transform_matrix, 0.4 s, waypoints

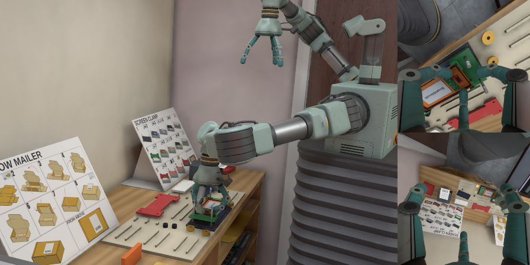R 382 2 512, 0 0 -100, 0 100 0, 142, tips 0 -82 147, 71 41 147, -71 41 147. L 389 355 52, -2 9 -100, -18 98 9, 46, tips 0 31 133, 26 -16 132, -27 -16 132. Base. Camera -282 1517 577, 51 -84 -20, -85 -53 6
right matrix: -1.000 0.002 -0.004 0.382 0.002 1.000 -0.001 0.002 0.004 -0.001 -1.000 0.512; gripper: 0.142; thumb: 0.000 -0.082 0.147; index: 0.071 0.041 0.147; middle: -0.071 0.041 0.147
left matrix: -0.983 -0.182 -0.015 0.389 -0.183 0.979 0.089 0.355 -0.001 0.090 -0.996 0.052; gripper: 0.046; thumb: 0.000 0.031 0.133; index: 0.026 -0.016 0.132; middle: -0.027 -0.016 0.132
base: 0.000 0.000 0.000

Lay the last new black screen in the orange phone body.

right matrix: -1.000 0.002 -0.003 0.382 0.002 1.000 0.000 0.001 0.003 0.000 -1.000 0.512
left matrix: -0.983 -0.182 -0.015 0.389 -0.183 0.979 0.089 0.353 -0.001 0.090 -0.996 0.052; gripper: 0.036; thumb: 0.000 0.025 0.133; index: 0.023 -0.014 0.132; middle: -0.023 -0.013 0.132
